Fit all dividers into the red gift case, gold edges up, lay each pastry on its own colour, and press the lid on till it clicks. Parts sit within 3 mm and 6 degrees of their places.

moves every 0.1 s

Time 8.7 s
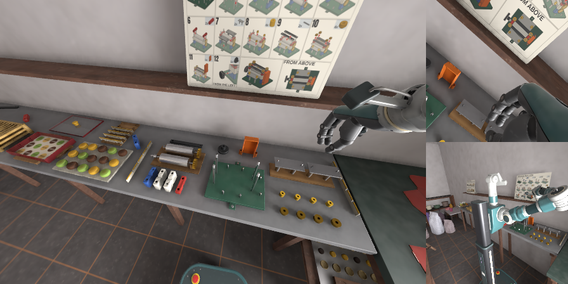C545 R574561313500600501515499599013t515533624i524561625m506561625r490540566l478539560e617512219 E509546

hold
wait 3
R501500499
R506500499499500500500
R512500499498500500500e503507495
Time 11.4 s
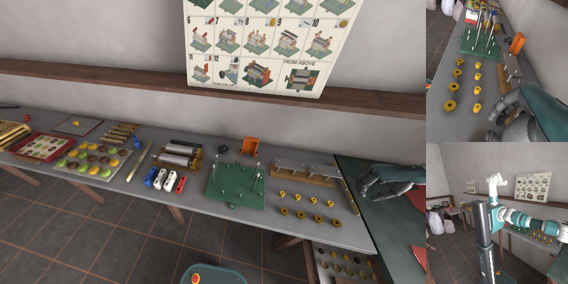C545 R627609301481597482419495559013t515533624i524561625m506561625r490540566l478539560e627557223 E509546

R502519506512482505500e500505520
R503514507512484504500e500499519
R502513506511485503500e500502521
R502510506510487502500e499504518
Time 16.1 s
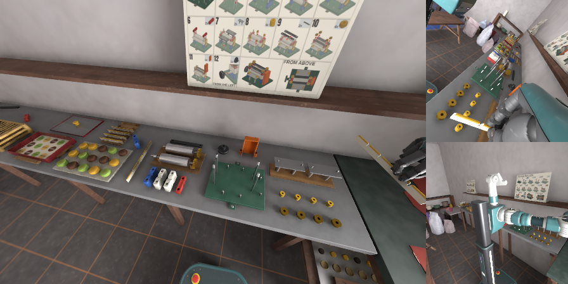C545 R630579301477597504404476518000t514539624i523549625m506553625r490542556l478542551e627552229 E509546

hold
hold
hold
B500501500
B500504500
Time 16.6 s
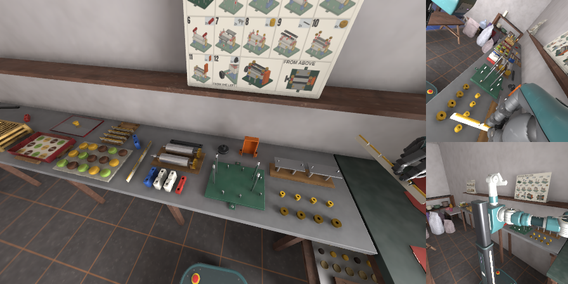C545 R630579301477597504405476518000t514539624i523549625m506553625r490542556l478542551e627552230 E509546

B500510500
B500516500
B500522501
Rt504512496i500500499m499495497r500501500 B500527501
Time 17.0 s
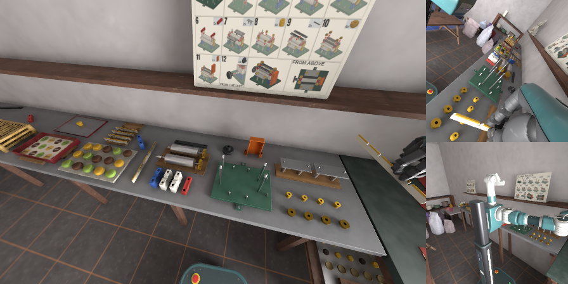C545 R629579301477597504405476518000t514539624i523549625m506553625r490542556l478542551e628552229 E509546

B500533501
B500538500
B500542501
B500546501
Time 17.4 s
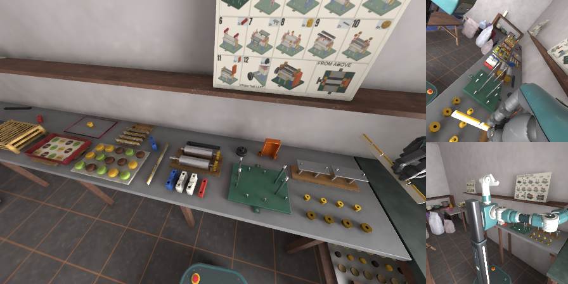C545 R629579301477597504405476518000t515539624i524550625m505553624r490543556l478542551e629552229 E509546

B500551501
B500555501
B500559501
B500562501
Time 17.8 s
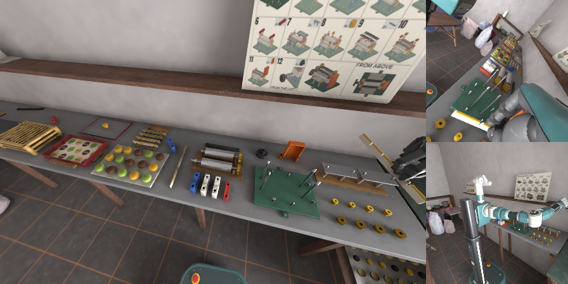C545 R629579301477597504405476518000t515539624i524550625m505553624r490543556l478542551e630552229 E509546

B500565501
B500567501
Rt503512496m500496499 B500570501
B500571501
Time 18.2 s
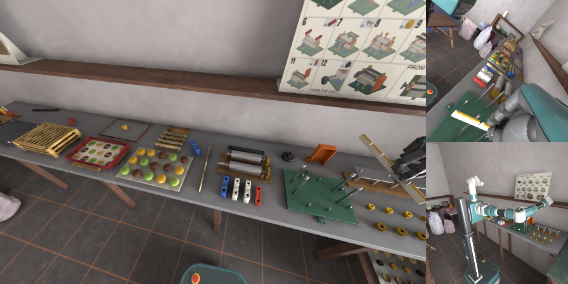C545 R629579301477597504405476518000t515539624i524550625m505553624r490543556l478542551e630552229 E509546

B500573502
B501573502
B501574501
B500573501
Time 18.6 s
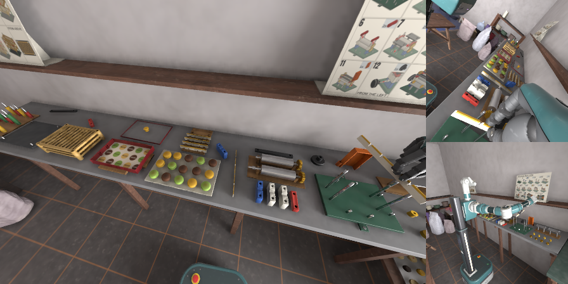C546 R630579301477597504405476518000t515539624i524550625m506553625r490543556l478542551e631552229 E509546

B500573501
B500572502
B500571501
B500569501
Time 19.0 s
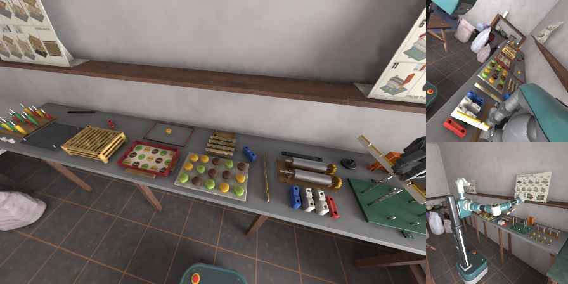C546 R630579301477597504405476518000t515539624i524550625m506553625r490543556l478542551e631552229 E509546

B500566501
B500563502
B500560501
B500557501
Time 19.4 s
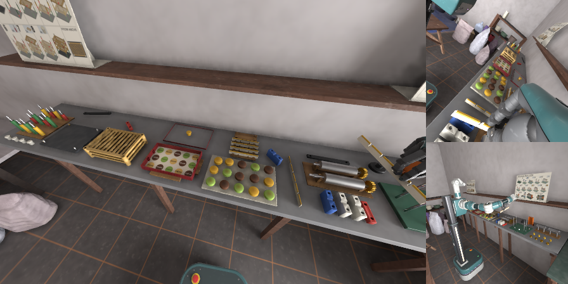C546 R630579301477597504405476518000t515539624i524550625m506553625r490543556l478542551e630552229 E509546

B500554501
B500550501
B500545500
Rt502513496m500496497 B500539501
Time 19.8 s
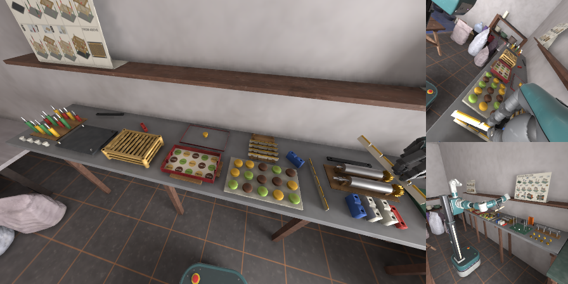C546 R630579301477597504405476518000t515539624i524550625m506553625r490543556l478542551e629552229 E509546

B500534501
B500530501
B500525500
B501519500
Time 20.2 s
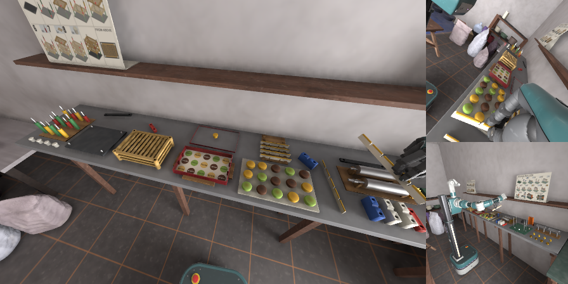C546 R630579301477597504405476518000t514539624i524550625m506553624r490543556l478542551e628552229 E509546

B501513500
B500507500
hold
hold
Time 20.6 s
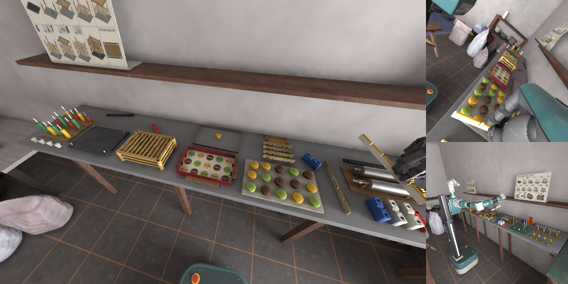C545 R630579301477597504405476518000t514539624i524550625m506553624r490543556l478542551e627552230 E509546

hold
hold
hold
R485503504500505499500
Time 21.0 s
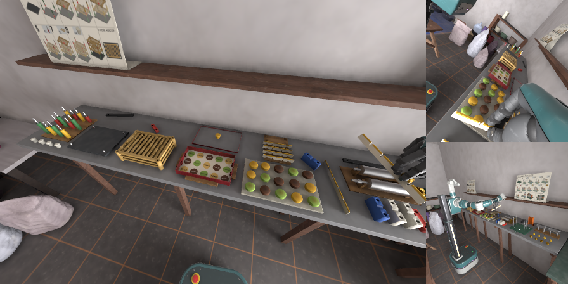C546 R629579301477597504405476519000t514539624i524550626m506553624r490543556l478542551e627552230 E509546

R471507509499510499500
R459509512499515499500
R451511515500518498500
R447513517500519498500
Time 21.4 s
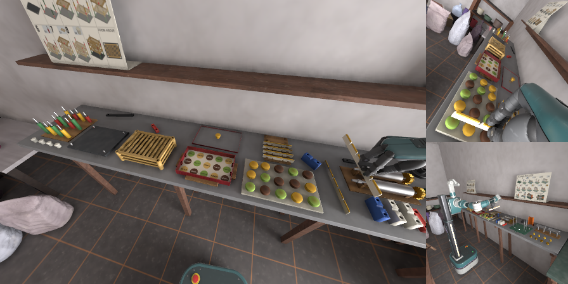C545 R611584308481598507411480540000t514539624i524550626m506553624r490543556l478542551e627552221 E509546

R447513517499519498500
R448513518499519499500
R448513518500520499500
R447512517500520498500
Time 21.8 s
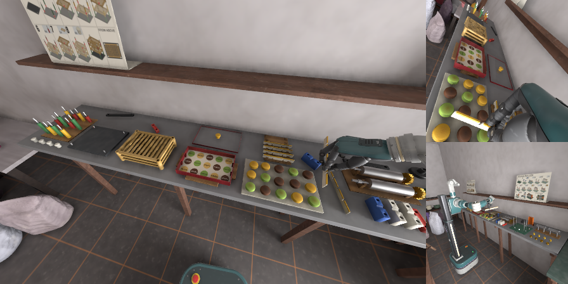C545 R590590316486598510426483565000t514539624i524550626m506553624r490543556l478542551e626551218 E509546

R447512517499519498500
R447512518499519498500
R447512518500519498500
R447512518500519498500e500507538
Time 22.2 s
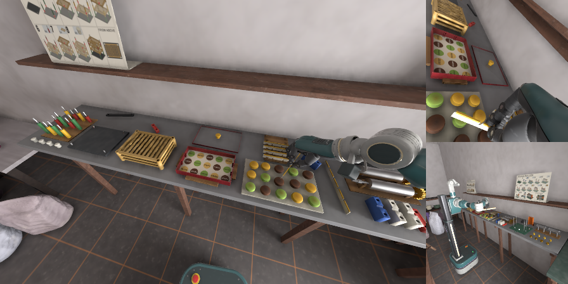C545 R568595325492599511446486583000t514539624i524550626m506553624r490543556l478542551e627554228 E509546

R447512518500519498500
R447511518500520498500
R447513518500520499500
R448512519500520499500
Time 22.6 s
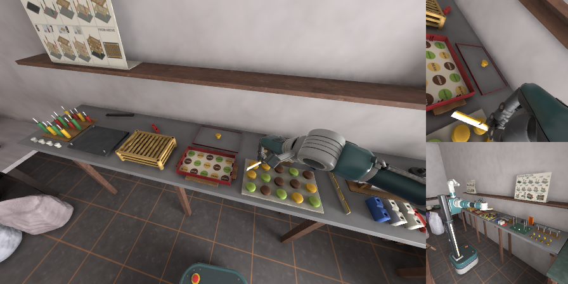C546 R545601333497599511471489595000t514539624i524550626m506553624r490543556l478542551e623559253 E509546

R449511518500520498500
R448511518500520498500e457515569
R447512518499519498500
R448512518499519498500
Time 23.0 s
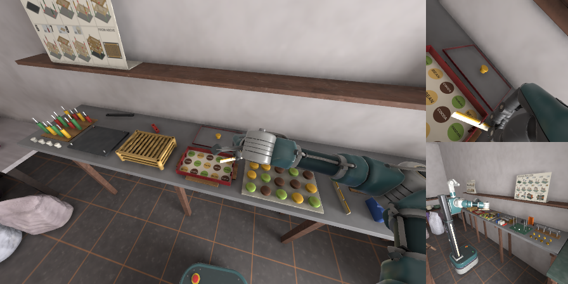C546 R524607341503600509500491600000t514539624i524550626m506553624r490543556l478542551e605567283 E509546

R448513517499519498500
R448513517499519498500e434511543
R448513517499519498500e430507536
R448512517500518498500
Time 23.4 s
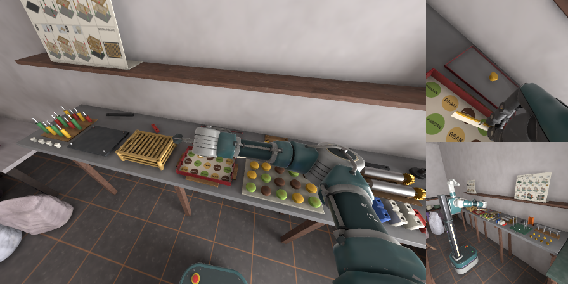C546 R502612349507600506528492596000t514539624i524550626m506553624r490543556l478542551e576572302 E509546

R450512516499517498500
R458510513499515498500
R470506510500511499500
R484503505
